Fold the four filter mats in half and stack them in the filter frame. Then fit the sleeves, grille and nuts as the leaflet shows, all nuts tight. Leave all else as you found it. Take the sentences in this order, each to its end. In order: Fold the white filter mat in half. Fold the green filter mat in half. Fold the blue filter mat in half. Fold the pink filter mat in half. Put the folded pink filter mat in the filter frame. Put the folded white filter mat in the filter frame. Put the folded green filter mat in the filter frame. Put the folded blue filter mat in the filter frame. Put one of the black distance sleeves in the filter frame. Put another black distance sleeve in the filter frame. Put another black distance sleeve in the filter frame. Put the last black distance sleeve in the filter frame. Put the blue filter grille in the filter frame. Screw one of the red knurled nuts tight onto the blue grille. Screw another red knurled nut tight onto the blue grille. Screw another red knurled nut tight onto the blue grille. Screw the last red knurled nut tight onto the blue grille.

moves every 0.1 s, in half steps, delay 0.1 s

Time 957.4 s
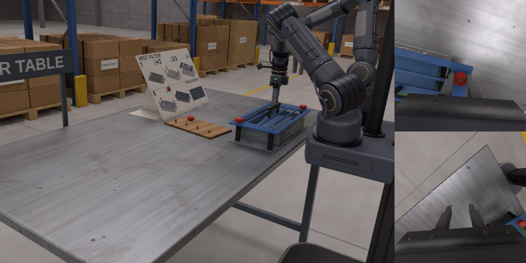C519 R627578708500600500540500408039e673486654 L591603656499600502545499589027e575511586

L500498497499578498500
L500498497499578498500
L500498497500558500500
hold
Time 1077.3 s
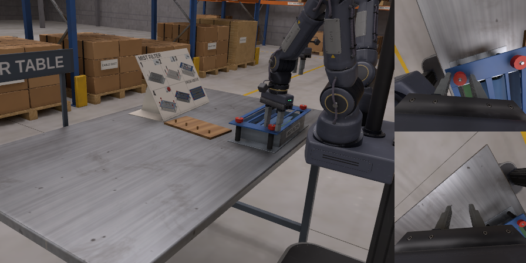C519 R627578708500600500540500408039e673486654 L571603563497600499432498574042e591484516

L502498499501376502500
L502500499501374502500
L502500499503374500500
L502498499503374500500
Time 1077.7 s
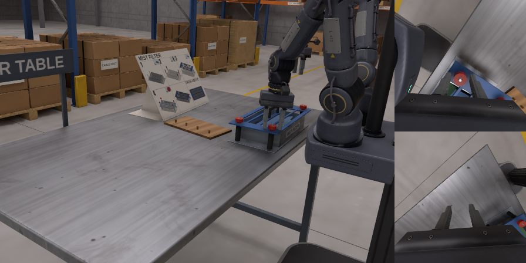C519 R627578708500600500540500408039e673486654 L571603562497600498400497492042e591484518

L502498499503384500500
L502500496501432502500
hold
L502498499500496500500
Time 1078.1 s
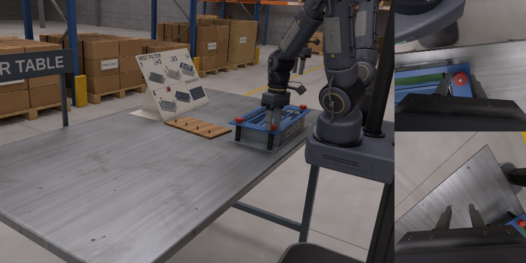C519 R627578708500600500540500408039e673486654 L571603562498600498432497427042e592484518

hold
hold
L502500499500502500495
hold
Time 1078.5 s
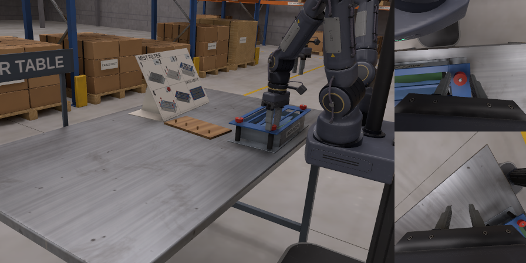C519 R627578708500600500540500408039e673486654 L571603562498600498433497425042e592484518

L502500499500500500495
hold
L502498499501500502495
hold
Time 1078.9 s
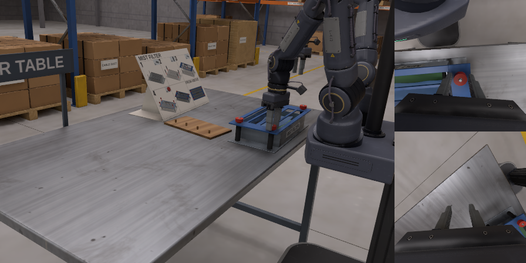C519 R627578708500600500540500408039e673486654 L571603562498600497433497426037e591484519

L500500497500500500495
L500500497
L502500499500500500495
hold
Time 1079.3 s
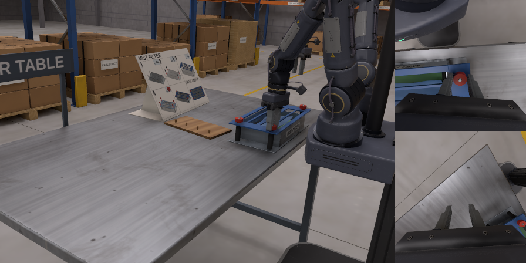C519 R627578708500600500540500408039e673486654 L571603562498600498433497426032e591484519

L503498498500500500495
hold
L500500497500500500495
hold
L502500499500500500495
hold
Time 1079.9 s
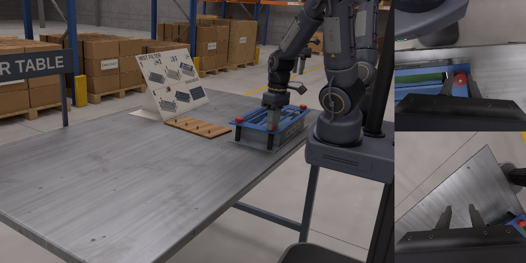C519 R627578708500600500540500408039e673486654 L571603562498600498433497426028e592484519

L502500499500500500504
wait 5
L500498497500508500500
L500498497500536500500
L500498497500566500500
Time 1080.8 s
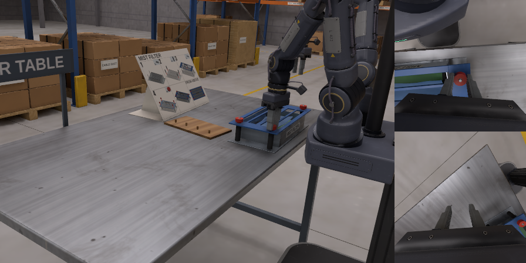C519 R627578708500600500540500408039e673486654 L571603562498600498432497427027e592484518

L502498499498580501500
L502498499497584500500
L502498499497584500500
L502498499498584501500
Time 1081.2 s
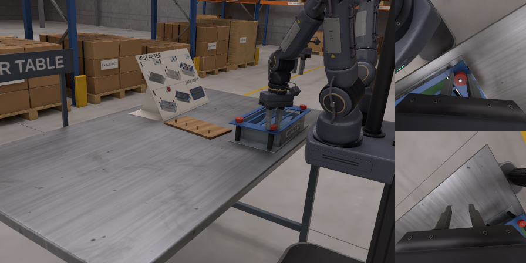C519 R627578708500600500540500408039e673486654 L571603562498600498404497471027e591484518

L502498499498582501500
L502498499498584501500
L502498499498582501500
L502498499497582500500
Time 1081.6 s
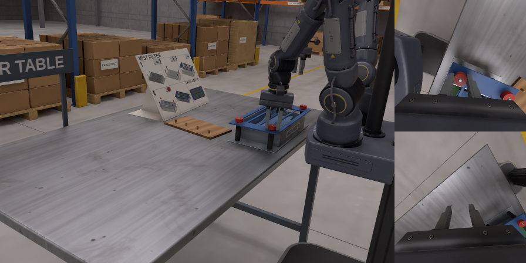C519 R627578708500600500540500408039e673486654 L571603562497600499405497530027e591484517

L502498499497582500500
L502498499499584498500
L502500499500584500500
L502500499498584501500
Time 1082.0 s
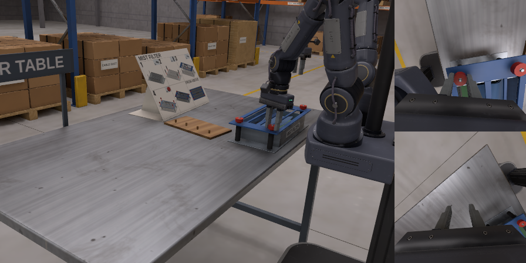C519 R627578708500600500540500408039e673486654 L571603562497600499437498578028e591484516

L502500499498580501504
L499498498500562500504
L500498500500540500500
L502498499500530500500
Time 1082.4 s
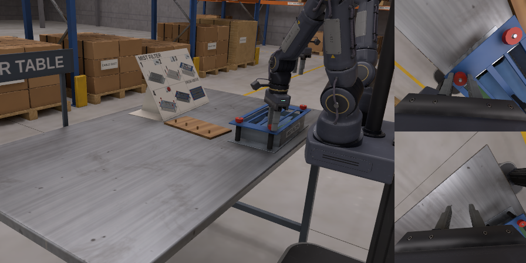C519 R627578708500600500540500408039e673486654 L571603562497600500486500599029e591484516

L502500499500528500500
L502500499500540500504
L502500499500562500500
L502498499500578500500
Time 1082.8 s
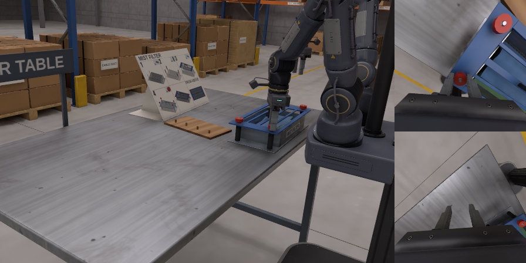C519 R627578708500600500540500408039e673486654 L571603562497600500509500600028e591484516

L502498499499584498500
L502498499500576500504
L502500499500548500500
hold
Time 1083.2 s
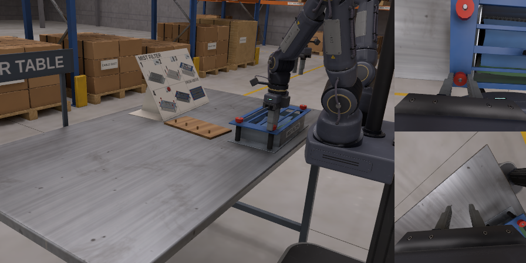C519 R627578708500600500540500408039e673486654 L571603563498600501560500580030e591485515

hold
L502500499500500500504
hold
hold
L502500499500500500514
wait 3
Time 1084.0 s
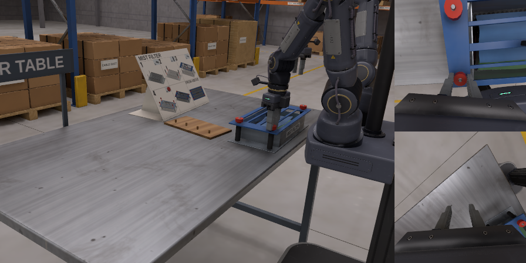C519 R627578708500600500540500408039e673486654 L571603563498600501567500574028e591485515

hold
hold
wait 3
L500498497497500500500
L500498497496500501500
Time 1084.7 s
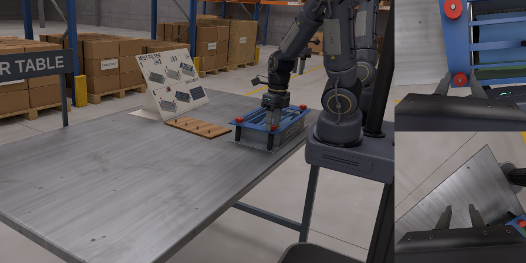C519 R627578708500600500540500408039e673486654 L571603563498600501567500574042e590485515

hold
hold
L503500498500492500500
L503500498503450500500
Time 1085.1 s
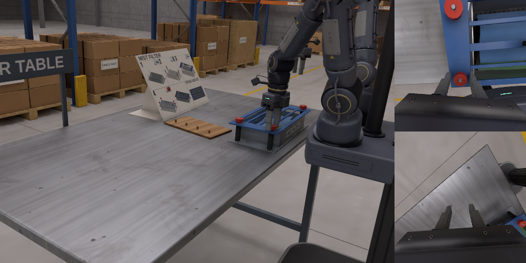C519 R627578708500600500540500408039e673486654 L571603563498600499567502574042e590485516

L502498499503404500500
L502498499503380500500
L502498499501376502500
L502500499501374502500
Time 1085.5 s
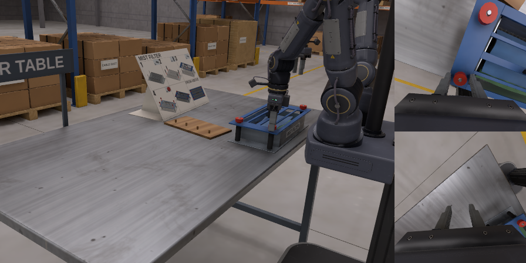C519 R627578708500600500540500408039e673486654 L571603563498600500518501598042e590484516

L502500499503376500500
L502500499503376500500
L503498498503376500500
L503498498503376500500
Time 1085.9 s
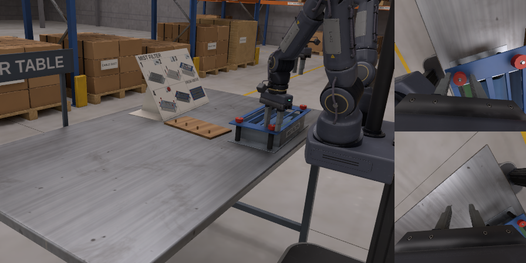C519 R627578708500600500540500408039e673486654 L571603563498600499433499574042e591484517

L502500499503374500500
L502500499501376502500
L502500499501374502500
L500498497503374500500
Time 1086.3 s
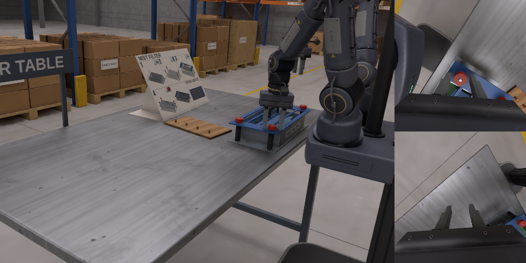C519 R627578708500600500540500408039e673486654 L571603563498600499400498495042e591484517

L500498497503384500500
L502498499503424500500
L503500498500470500500
hold
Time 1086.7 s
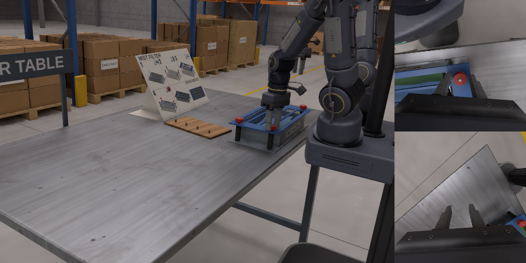C519 R627578708500600500540500408039e673486654 L571603562498600499432498427042e592483518

L502500499
hold
hold
L502498499501500502495
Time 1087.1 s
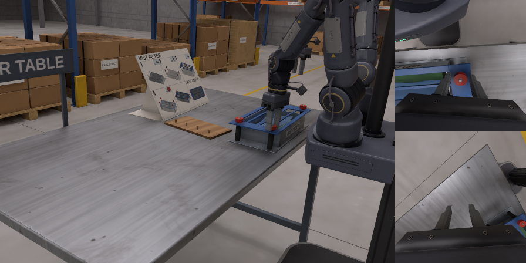C519 R627578708500600500540500408039e673486654 L571603562498600499433498426042e592483518

hold
L502500499500500500495
hold
L500500497500500500495
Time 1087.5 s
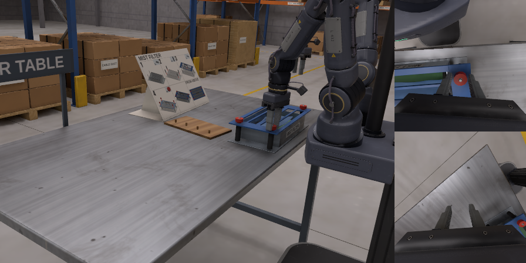C519 R627578708500600500540500408039e673486654 L571603563498600499433498426037e592483518

hold
L502498499500500500495
hold
L502498499500500500495
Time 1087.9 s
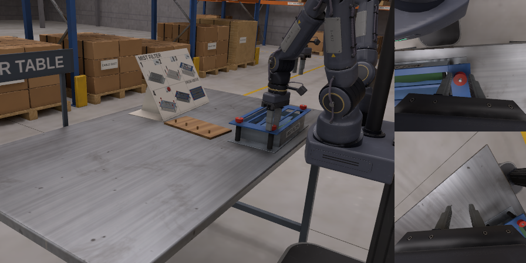C519 R627578708500600500540500408039e673486654 L571603562498600499433498426033e592483518

hold
L502500499500500500495
L502500499
hold
L502498499501500502495
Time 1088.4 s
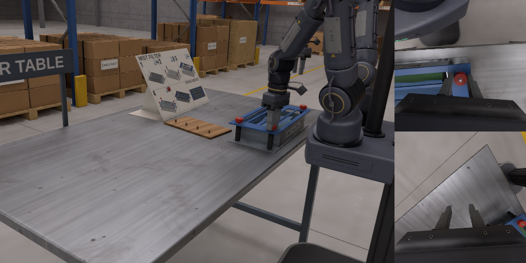C519 R627578708500600500540500408039e673486654 L571603562498600499433498426029e592483518

hold
L502498499500500500495
L502498499500500500504
hold
hold
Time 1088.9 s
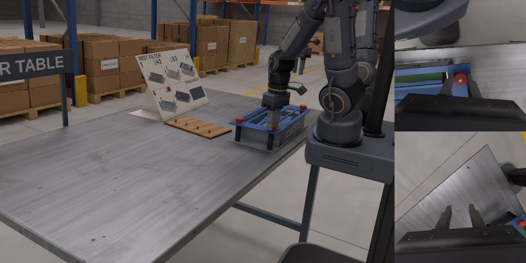C519 R627578708500600500540500408039e673486654 L571603562498600499433498426028e592483518

hold
L502498499500516500500
L502498499500546500500
L502498499499568498500
L503500498497576500500
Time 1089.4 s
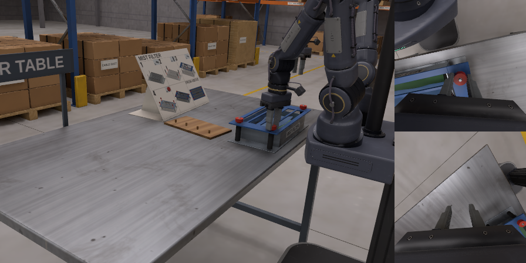C519 R627578708500600500540500408039e673486654 L571603563498600500419498441029e592484518

L502500499501488502504
L502500499501458502504
hold
L503498498500500500504
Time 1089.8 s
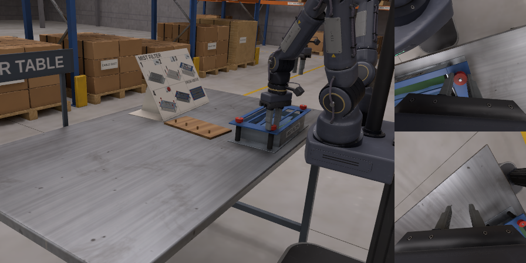C519 R627578708500600500540500408039e673486654 L571603563498600500419498442028e592484518

hold
L502500499500500500514
hold
hold
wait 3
